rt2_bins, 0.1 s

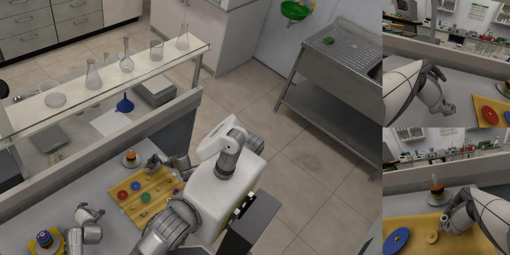R 524 -145 17, 28 61 -74, 91 -42 0, 9, tips 16 32 134, 17 67 135, 7 47 77, -11 43 69. L 520 232 99, 22 -68 -70, -95 -31 0, 45, tips 12 -9 134, 16 -93 136, 7 -47 81, -11 -43 72. Camera -155 612 1523, 35 -58 -74, -77 -63 13

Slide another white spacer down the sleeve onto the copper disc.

0 128 128 128 128 128 128 255 128 128 128 128 128 128 128 128 127 128 128 127 128 128 128 128 128 128 146 128 128 128 128 128 128 128 128 128 128 128 128
